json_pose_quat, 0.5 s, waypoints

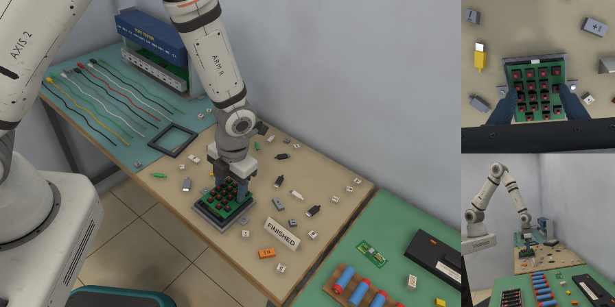R 244 -387 875, 0 0 -100, -61 -79 0, 60. Base. Camera -259 -408 1479, 72 3 -69, 9 -100 4
{"arm": {"position": [0.244, -0.387, 0.875], "rotation": [0.000, -0.946, 0.324, 0.002], "gripper": 0.060}, "base": [0.000, 0.000, 0.000]}

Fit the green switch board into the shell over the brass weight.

{"arm": {"position": [0.241, -0.381, 0.871], "rotation": [0.004, -0.946, 0.324, -0.002], "gripper": 0.053}}
